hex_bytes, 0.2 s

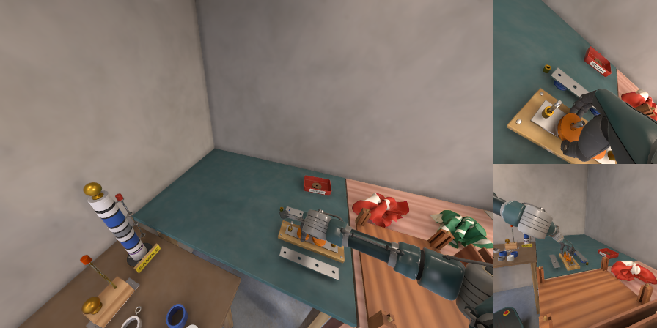R 239 631 406, -1 100 0, 40 1 92, 48, tips 15 14 125, 24 76 125, 6 77 125, -11 43 56, -22 42 51. Base. Camera 1453, 0 57 82, 100 0 0

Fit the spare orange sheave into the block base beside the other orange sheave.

80180678B8008008006AA8027C27FF8008578018008428008037EF8127FA7F480D800800800
